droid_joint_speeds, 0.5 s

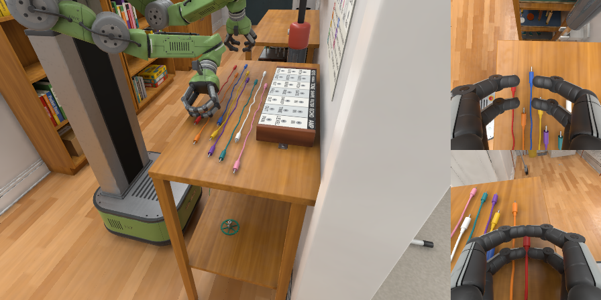R joints -37 -21 71 32 73 145 -24, 403 -172 787, 6 -83 -55, -100 -1 -9, 0, tips 18 -4 131, 18 5 131, -18 10 131, -18 -8 131. L joints -3 -29 67 74 31 -146 -128, 429 285 848, 0 43 -90, 100 0 0, 16, tips 18 16 130, 18 -16 130, -18 -16 130, -18 16 130. Torso joints 661. Base. Camera 689 -800 1183, -25 75 -61, 96 28 -4

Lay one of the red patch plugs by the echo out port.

[0.17, -0.22, 0.21, 0.36, 0.39, -0.10, -0.19, 1.00, 0.000, 0.000, 0.000, 0.000, 0.000, 0.000, 0.000, 0.000, 0.000, 0.000, 0.000, 0.000, 0.00, 0.00, 0.00, 0.00, 0.00, 0.00, 0.00, 0.87, 0.000, 0.000, 0.000, 0.000, 0.000, 0.000, 0.000, 0.000, 0.000, 0.000, 0.000, 0.000, 0.000, 0.000, 0.000, 0.000]
